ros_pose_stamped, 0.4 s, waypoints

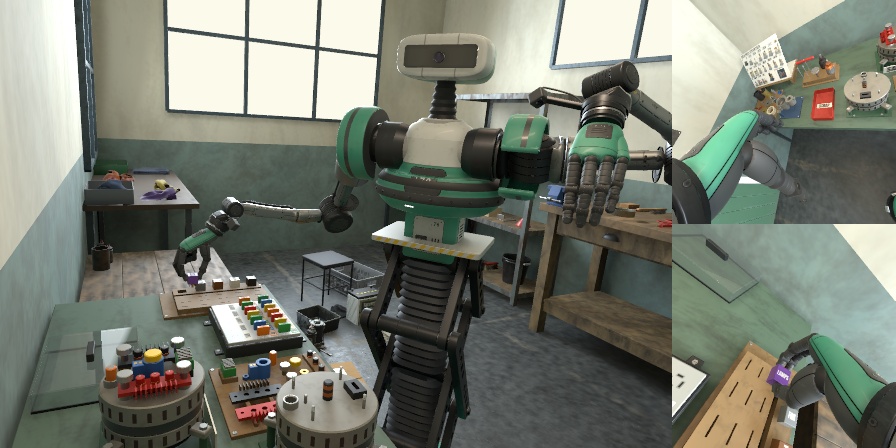R 264 -592 95, 4 -3 -100, 81 -58 5, 22, tips 15 28 124, 24 65 125, 6 65 125, -9 40 58, -21 39 53. L 379 330 439, 0 0 -100, -100 0 0, 96, tips 15 12 123, 21 -106 124, 4 -106 125, -13 -107 122, -28 -104 102. Base. Camera 1162 345 554, -86 -46 -22, -49 87 6
right_pose: {position: {x: 0.2644, y: -0.5920, z: 0.0954}, orientation: {x: 0.890, y: 0.455, z: 0.012, w: 0.024}}
right_gripper: {position: 0.0216}
right_thumb: {thumb_x: 0.0153, thumb_y: 0.0283, thumb_z: 0.1239}
right_index: {index_x: 0.0236, index_y: 0.0650, index_z: 0.1253}
right_middle: {middle_x: 0.0059, middle_y: 0.0649, middle_z: 0.1252}
right_ring: {ring_x: -0.0094, ring_y: 0.0402, ring_z: 0.0584}
right_little: {little_x: -0.0209, little_y: 0.0392, little_z: 0.0531}
left_pose: {position: {x: 0.3791, y: 0.3299, z: 0.4395}, orientation: {x: -0.707, y: 0.707, z: -0.001, w: 0.001}}
left_gripper: {position: 0.0960}
left_thumb: {thumb_x: 0.0151, thumb_y: 0.0120, thumb_z: 0.1231}
left_index: {index_x: 0.0211, index_y: -0.1057, index_z: 0.1242}
left_middle: {middle_x: 0.0040, middle_y: -0.1062, middle_z: 0.1253}
left_ring: {ring_x: -0.0125, ring_y: -0.1069, ring_z: 0.1215}
left_little: {little_x: -0.0281, little_y: -0.1044, little_z: 0.1022}
base: {forward: 0.0000, left: 0.0000, turn_left: 0.000}

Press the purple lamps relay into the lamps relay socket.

right_pose: {position: {x: 0.3013, y: -0.4970, z: 0.0972}, orientation: {x: 0.887, y: 0.461, z: 0.011, w: 0.021}}
right_gripper: {position: 0.0081}
right_thumb: {thumb_x: 0.0191, thumb_y: 0.0636, thumb_z: 0.1081}
right_index: {index_x: 0.0209, index_y: 0.0451, index_z: 0.1182}
right_middle: {middle_x: 0.0052, middle_y: 0.0461, middle_z: 0.1169}
right_ring: {ring_x: -0.0095, ring_y: 0.0411, ring_z: 0.0569}
right_little: {little_x: -0.0209, little_y: 0.0402, little_z: 0.0515}
left_pose: {position: {x: 0.3792, y: 0.3302, z: 0.4393}, orientation: {x: -0.707, y: 0.707, z: 0.000, w: 0.000}}
base: {forward: 0.0001, left: -0.0001, turn_left: 0.000}
